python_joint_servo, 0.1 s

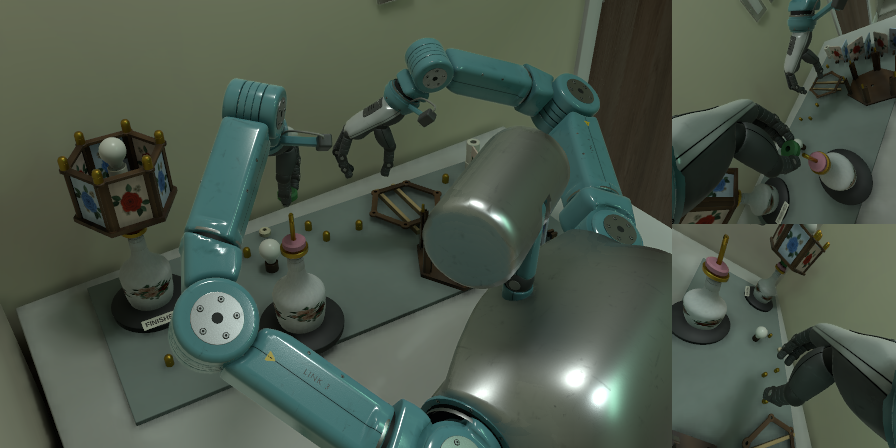R joints 138 56 -83 106 98 -79 23, 578 -220 211, 0 0 -100, 87 50 0, 48, tips 15 15 125, 24 79 126, 6 78 125. L joints 142 20 -76 79 107 -82 13, 565 7 301, 0 0 -100, -58 82 0, 23, tips 15 -27 124, 24 -64 126, 6 -65 125. Torso joints 71. Base. Camera -67 679 927, 50 -62 -60, -80 -60 -5
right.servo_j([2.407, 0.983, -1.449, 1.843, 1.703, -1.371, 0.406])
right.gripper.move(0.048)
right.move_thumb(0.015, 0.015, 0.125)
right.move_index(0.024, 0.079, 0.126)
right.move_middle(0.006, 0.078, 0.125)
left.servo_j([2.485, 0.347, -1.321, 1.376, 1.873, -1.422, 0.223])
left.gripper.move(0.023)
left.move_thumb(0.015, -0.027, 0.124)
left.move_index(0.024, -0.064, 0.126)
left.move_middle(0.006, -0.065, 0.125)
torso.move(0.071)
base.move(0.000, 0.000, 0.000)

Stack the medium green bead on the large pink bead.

right.move_thumb(0.015, 0.016, 0.125)
left.servo_j([2.460, 0.366, -1.319, 1.417, 1.864, -1.397, 0.236])
left.gripper.move(0.008)
left.move_thumb(0.017, -0.041, 0.120)
left.move_index(0.023, -0.056, 0.123)
left.move_middle(0.006, -0.059, 0.123)
